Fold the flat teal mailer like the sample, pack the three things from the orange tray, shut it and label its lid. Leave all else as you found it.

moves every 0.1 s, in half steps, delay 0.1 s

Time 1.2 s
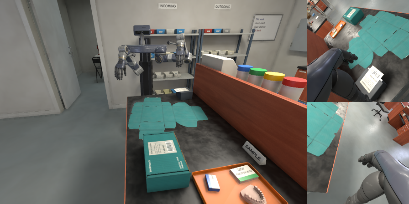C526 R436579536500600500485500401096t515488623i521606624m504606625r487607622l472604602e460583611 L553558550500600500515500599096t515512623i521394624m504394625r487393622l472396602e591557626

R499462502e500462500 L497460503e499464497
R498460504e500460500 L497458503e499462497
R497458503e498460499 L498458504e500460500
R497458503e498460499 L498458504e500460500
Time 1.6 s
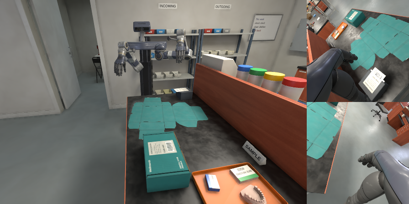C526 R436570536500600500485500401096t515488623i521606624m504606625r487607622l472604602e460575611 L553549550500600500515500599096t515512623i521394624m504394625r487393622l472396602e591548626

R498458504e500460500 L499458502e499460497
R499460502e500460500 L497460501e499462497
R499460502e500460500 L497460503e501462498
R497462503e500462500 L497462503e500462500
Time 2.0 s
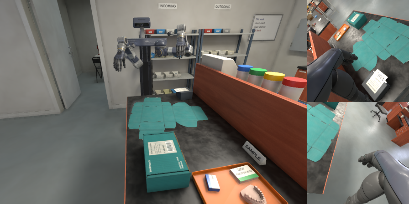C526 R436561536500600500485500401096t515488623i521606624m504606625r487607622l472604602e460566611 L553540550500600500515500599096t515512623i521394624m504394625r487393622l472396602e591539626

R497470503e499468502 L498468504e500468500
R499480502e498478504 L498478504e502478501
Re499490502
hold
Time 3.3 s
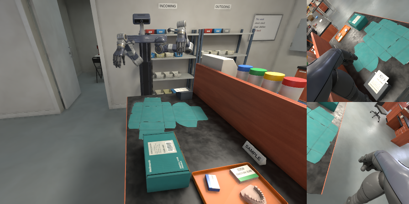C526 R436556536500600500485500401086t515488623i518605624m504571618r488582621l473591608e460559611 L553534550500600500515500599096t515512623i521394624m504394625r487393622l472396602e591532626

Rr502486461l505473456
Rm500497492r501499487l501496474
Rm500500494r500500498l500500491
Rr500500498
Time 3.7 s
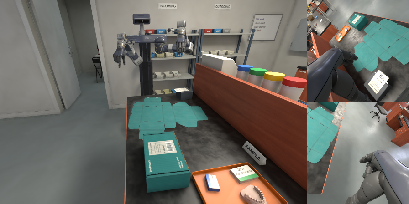C526 R436556536500600500485500401072t515488623i515605624m506543579r490540569l479538565e460559611 L553534550500600500515500599096t515512623i521394624m504394625r487393622l472396602e591532626

R496512520500496500500t500507502i500487502r500501497l500500496 L480510501500508500500t500496501i500505501m500505500r500505500l500503502
R492542555500488500500t500512501i500483498 L441536497500524500500
R491564580498482499500i500485496e503538525 L411554496498536499500i500505501m500505500r500505500l500503502e487538469
R489570589500480500500t500510499i500488487e507574557 L402560496498540499500t500495501m500501500r500503500l500503501e484540465
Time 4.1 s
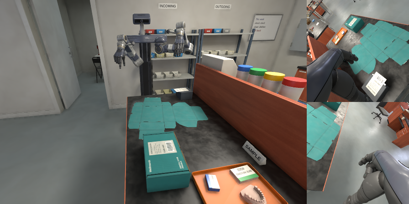C526 R436560541500600500489500401060t515494625i515593625m506544574r490540567l479539560e461564614 L548538550500600500523500597096t515509624i521399625m504398625r488397622l472398604e590535624

R490572591500480500500t500509494i501488485 L402560496500542500500t500491502i500504501m500501500l500502501e479544461
R489570589500480500500t500512488i501489489 L402560496500542500500t500497501i500501500e476540460
R490572587500480500500t500512484i501490495 L402562496500540500500t500495501i500502500m500502500e472538458
R489572589501480498500t501511487i501498498 L402562496500540500500t500493501i500504501m500503500e466538456
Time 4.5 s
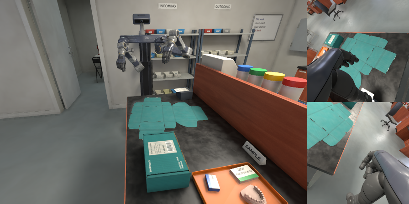C526 R434576561500600499505499400037t516508619i516576609m506544574r490540567l479539560e461581628 L526552548500600500553500585086t515502626i521402626m504399625r488400622l472400605e586544616

R489570589503480499500t501511493i501496499 L405562495499540502500e462538456
R490570587503480499500t500502500i501495499r500500499 L405560495499540502500t500506498i500497499m500499500e459534457
R493556570500486500500t500499500i500498501 L405560495500540500500t500509498m500499500e454532455
R494526536500494500500t500502499 L402560496498540499500i500496499e451532456
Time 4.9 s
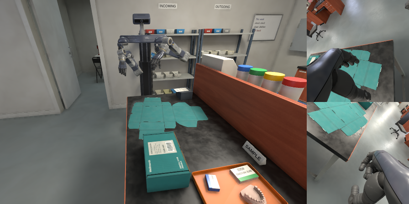C526 R432592580500600500520500402021t516521607i517570607m506544574r490540566l479539560e454596646 L505566547500600500576500565079t515498626i521405627m504402625r488400622l472401605e578551606

Ri500501500 L403560494497540501500e447528456
L405562493499540502500e438524455
Rt501505498i501493497m500500498r500500499l500501498 L405562493500540500500e435522458
Rt501501500i499500500m501500500r500500501l500501500 L404560497500540500500e429518458
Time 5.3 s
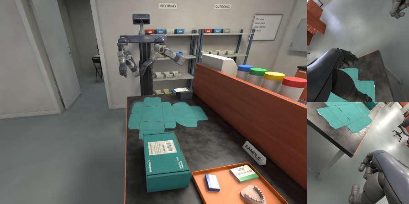C526 R431595584500600500523499403019t516523606i517570608m506544574r490540566l479539560e451600652 L483580545500600500593500538090t515506624i521401626m504401625r488400622l472401605e565557596

Rt500500501m500500501r500500501 L422548500499532502500
R498498504 L461522501497516501500
Ri500501500
hold
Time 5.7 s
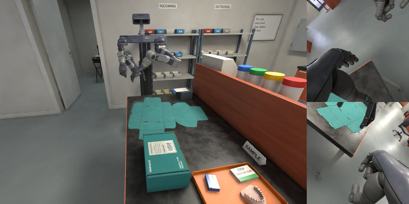C526 R431595584500600500522500403018t517524606i517570608m506544574r490540566l478540560e451600652 L468591544500600500599500516090t515506624i521401626m504401625r488400622l472401605e553560589

hold
hold
hold
R497500503
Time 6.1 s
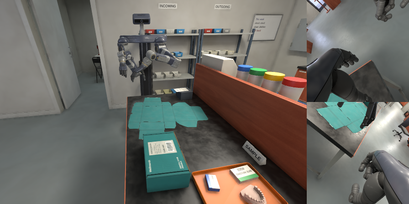C526 R431595584500600500522500403018t517524607i517570607m506544575r490540566l478540560e451600652 L468590544500600499599500516090t515506624i521401626m504401625r488400622l472401605e554560590

L498498504
hold
hold
L499498502
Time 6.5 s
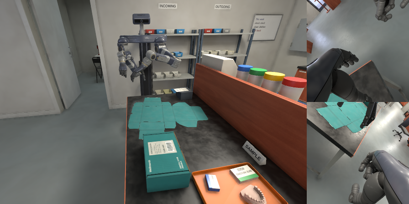C526 R431595584500600500522500403018t517524607i517570607m506544575r490540566l478540560e451600652 L468590544500600499599500516090t515506624i521401626m504401625r488400622l472401605e554560590

hold
Re519490497
Re540476497
Re551466497
Re554460496
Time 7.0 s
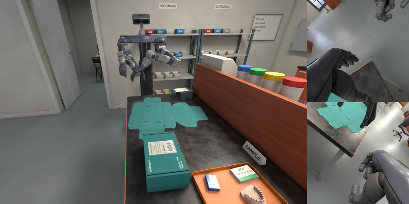C526 R431595584500600500522500403018t517524607i517570607m506544575r490540566l478540560e455597651 L468590544500600499599500516090t515506624i521401626m504401625r488400622l472401605e554560590

Re552458495
hold
Re510490498
hold
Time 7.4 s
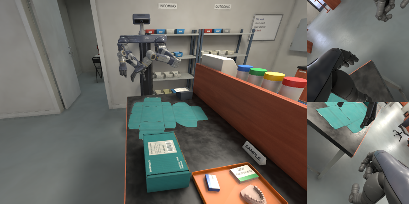C526 R431595584500600500523500403018t517524607i517570607m506544575r490540566l478540560e465590651 L468590544500600499599500516090t515506624i521401626m504401625r488400622l472401605e554560590

hold
hold
B501497503
B503491507
B506483513
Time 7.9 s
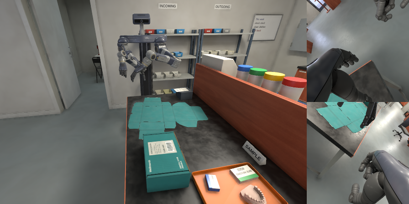C526 R431595584500600500523500403018t517524607i517570607m506544575r490540566l478540560e465590651 L468590544500600499599500516090t515506624i521401626m504401625r488400622l472401605e554560590

B509476519
B511469525
B513463529
B516458534
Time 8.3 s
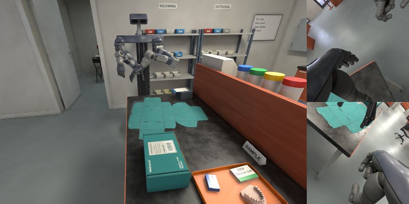C526 R426595580500600500528500404018t517524607i517570607m506544575r490540566l478540560e456590648 L465590542500600499598500522090t515506624i521401626m504401625r488400622l472401605e548560592

B518454538
B520449542
B521444545
B523441548
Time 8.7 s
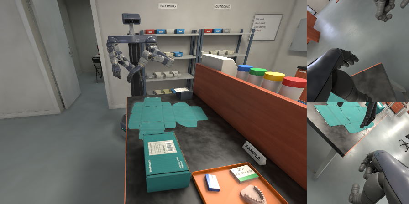C526 R417595570500600500539500408018t517524607i517570607m506544575r490540566l478540560e439590642 L460590537500600499594500533090t515506624i521401626m504401625r488400622l472401605e536560597

B524438550
B525436552
B526435553
B526435553
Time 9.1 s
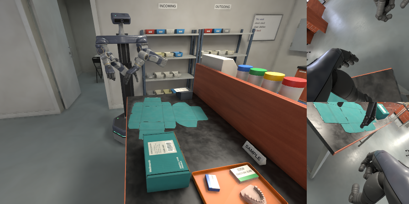C526 R405595556500600500553500415018t517524607i517570607m506544575r490540566l478540560e416590630 L453590530500600499588500547090t515506624i521401626m504401625r488400622l472401605e520560600

B525436552
B525437552
B525438551
B523440548
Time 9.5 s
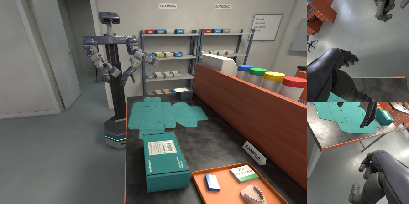C526 R397595538500600500566500425018t517524607i517570607m506544575r490540566l478540560e395590614 L448590521500600500579500561090t515506624i521401626m504401625r488400622l472401605e502560601

B521444545
B520448542
B519453539
B516458535
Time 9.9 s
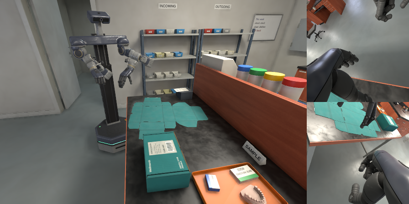C526 R391595522500600500576500435018t517524607i517570607m506544575r490540566l478540560e379590597 L444590512500600500570500572090t515506624i521401626m504401625r488400622l472401605e487560600

B513463530
B511469525
B509476520
B506483514
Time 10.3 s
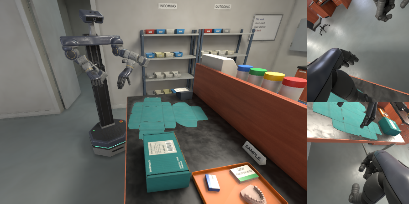C526 R389595511500600500582500443018t517524607i517570607m506544575r490540566l478540560e370590584 L443590506500600500563500578090t515506624i521401626m504401625r488400622l472401605e477560598

B504489508
R500498504 B502495504
B502496504
B506491510
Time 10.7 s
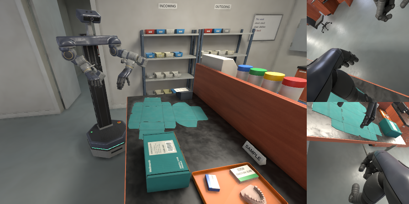C526 R389595508500600500584500445018t517524607i517570607m506544575r490540566l478540560e367590580 L443590505501600500560500580090t515506624i521401626m504401625r488400622l472401605e474560597

B511484518
B515478525
B519472531
B523467537
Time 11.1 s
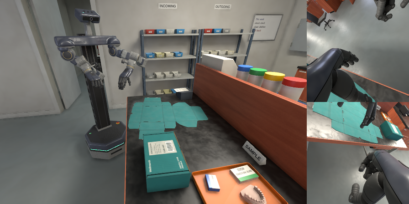C526 R391595503500600500586500449018t517524607i517570607m506544575r490540566l478540560e366590574 L446590503500600499556500583090t515506624i521401626m504401625r488400622l472401605e471560596

B527463543
B530459548
B533454552
B536451556
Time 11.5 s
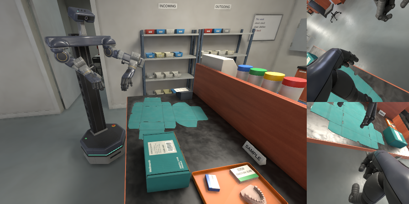C526 R398595490500600500592500461018t517524607i517570607m506544575r490540566l478540560e364590557 L452590497501600500545500589090t515506624i521401626m504401625r488400622l472401605e465560592

B538449560
B540447563
B541445564
B542444565
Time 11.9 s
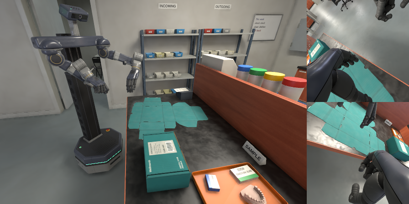C526 R410595473500600500598500479018t517524607i517570607m506544575r490540566l478540560e365590533 L462590489501600500528500596090t515506624i521401626m504401625r488400622l472401605e458560586

B542444565
B541444565
B540445564
B539447562
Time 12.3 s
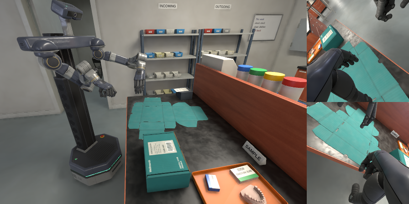C526 R427595457500600500600500499018t517524607i517570607m506544575r490540566l478540560e370590507 L475590484501600500508500600090t515506624i521401626m504401625r488400622l472401605e451560578

B538450559
B536452555
B532455551
B529460547
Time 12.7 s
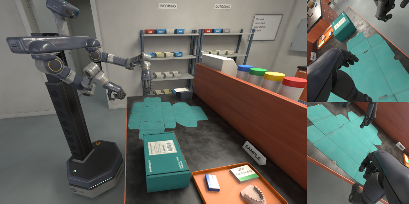C526 R445595446500600500599500517018t517524607i517570607m506544575r490540566l478540560e380590485 L487590481501600500489500599090t515506624i521401626m504401625r488400622l472401605e447560569

L496498500500500500500 B526464542
L497498503 B522469536
B518474529
B514480522
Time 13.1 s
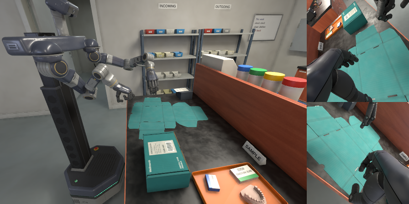C526 R459595441500600500595500530018t517524607i517570607m506544575r490540566l478540560e390590470 L496590480500600500476500597090t515506624i521401626m504401625r488400622l472401605e444560563

B509486516
B505492509
hold
hold
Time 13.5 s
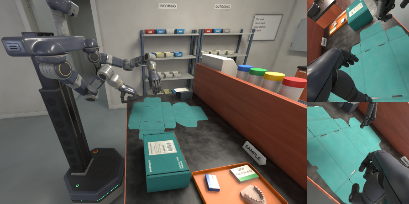C526 R465595439500600500594500535018t517524607i517570607m506544575r490540566l478540560e394590465 L500590480500600500471500596090t515506624i521401626m504401625r488400622l472401605e444560560

hold
hold
hold
hold
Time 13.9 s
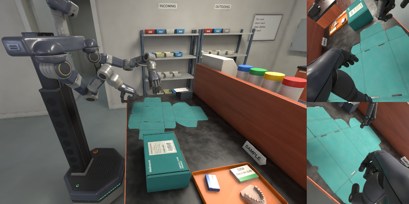C526 R464595439500600500594500535018t517524607i517570607m506544575r490540566l478540560e394590465 L499590481500600500471500596090t515506624i521401626m504401625r488400622l472401605e444560560

hold
hold
R495522507499500502500 L506534492500502500500
R493544512498500504500 L514570482500504500500
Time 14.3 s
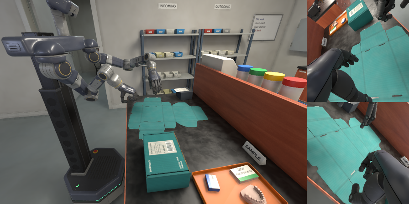C526 R465595439500600500594500535018t517524607i517570607m506544575r490540566l478540560e394590465 L499590481500600500471500596090t515506624i521401626m504401625r488400622l472401605e444560560

R490552513498498504500 L515584480
R489552515498498504500 L514582482500502500500e499530476
R491552516498498504500 L512582486e498528480
R491552516498500504500 L506582490501502498500e496530479
